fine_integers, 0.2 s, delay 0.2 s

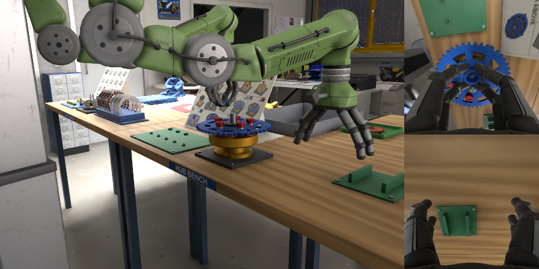R 459 -403 961, 0 -1 -100, 16 99 -1, 126, tips 19 -81 143, 18 80 143, -18 81 143, -18 -81 143. L 534 -12 1022, 0 2 -100, 95 -30 0, 5, tips 20 10 146, 18 -11 146, -18 -9 145, -18 9 145. Base. Camera -272 -695 1183, 70 67 -25, 69 -72 -3
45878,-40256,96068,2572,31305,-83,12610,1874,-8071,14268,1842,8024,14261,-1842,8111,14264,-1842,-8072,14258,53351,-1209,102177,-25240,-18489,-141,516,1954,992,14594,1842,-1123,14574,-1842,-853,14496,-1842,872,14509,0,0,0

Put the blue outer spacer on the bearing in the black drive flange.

45886,-40255,96065,2572,31305,-74,12610,1873,-8123,14277,1842,8095,14244,-1842,8073,14256,-1842,-8049,14306,52086,-6062,102173,-25279,-18502,-46,0,1846,48,14109,2042,477,13874,-1642,147,14096,-1642,-230,14109,-4,1,0
